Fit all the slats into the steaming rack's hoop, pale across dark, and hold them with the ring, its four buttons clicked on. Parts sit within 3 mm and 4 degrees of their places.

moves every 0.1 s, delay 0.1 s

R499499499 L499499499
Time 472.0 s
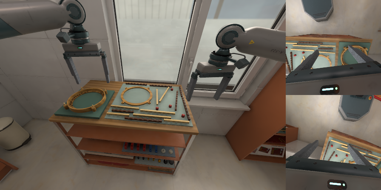C536 R573577347500600500400500492128e641524298 L442561358500600500400500492128e381507299

B502502501
B507507502
L499500499 B515514505
B523522507
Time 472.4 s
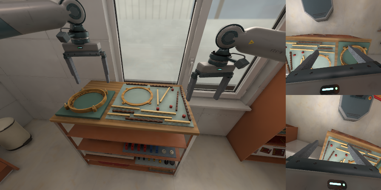C536 R572577347500600500400500492128e641524298 L441561358500600500400500492128e382507299

B529528510
B535534512
B540539513
B544543514
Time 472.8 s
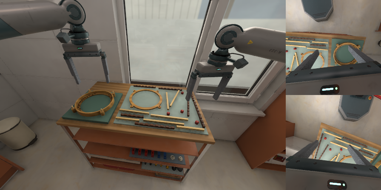C536 R572578347500600500400500492128e643524296 L441561358500600500400500492128e384507298

B546545516
B548547517
B549548517
B549548516
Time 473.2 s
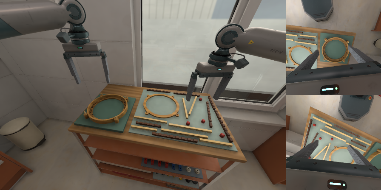C536 R572577347500600500400500492128e644524295 L442561358500600499400500492128e385507297

B547546516
B545544515
B541540514
B536535512
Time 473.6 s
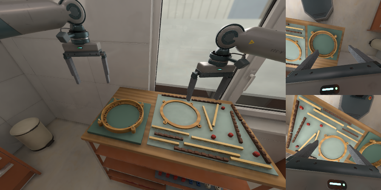C536 R573577346500600500400500492128e642524298 L442561358501600499400501492128e382507298

B530529510
B524523508
B518517506
B510510504
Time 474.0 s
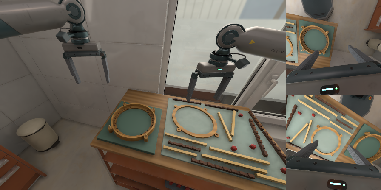C536 R573577346500600500400500492128e642524298 L442561357501600499400501492128e382507298

hold
hold
hold
hold
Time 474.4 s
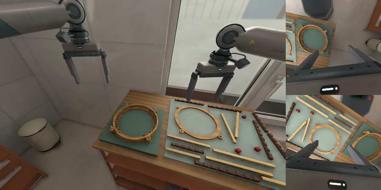C536 R572577347500600500400500492128e641524299 L442561358500600500400500492128e381507299

R499500501
hold
hold
hold
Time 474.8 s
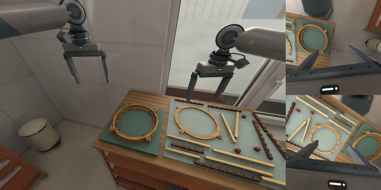C536 R573577347500600500400500492128e641524298 L442561358500600499400500492128e382507299

hold
hold
hold
R495507493500503500460 L498499498
R491515487500507500460 L496499496
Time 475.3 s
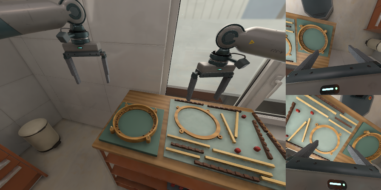C536 R573577347500600500400500492128e641524298 L442561358500600500400500492128e381507299

R488521483500513500460 L492499493
R487523482500519500460 L488499490
R488521483500523500460 L482499487
R489519484500525500470 L478499485
